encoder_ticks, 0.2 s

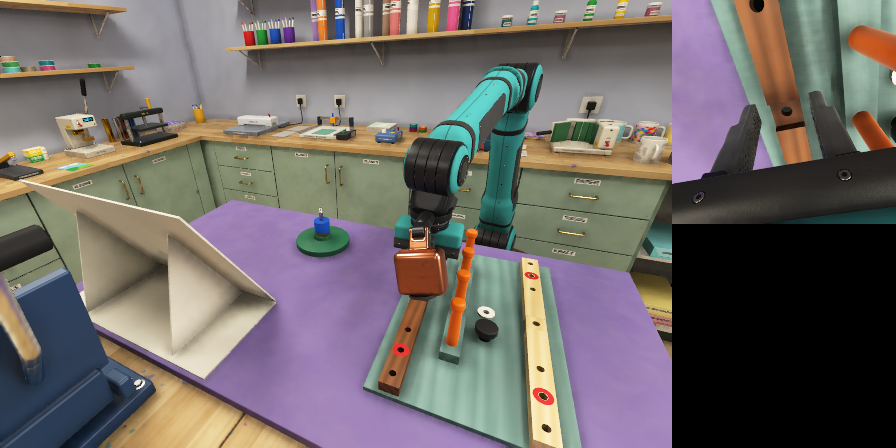R joints 2 13 88 0 79 -11, 792 -32 51, 0 0 -100, -15 99 0, 44. Camera 1284 119 440, -72 -51 -47, -56 83 -5
2076,2200,3045,2047,2944,1923,44

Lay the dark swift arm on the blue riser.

2076,2203,3068,2047,2918,1924,44
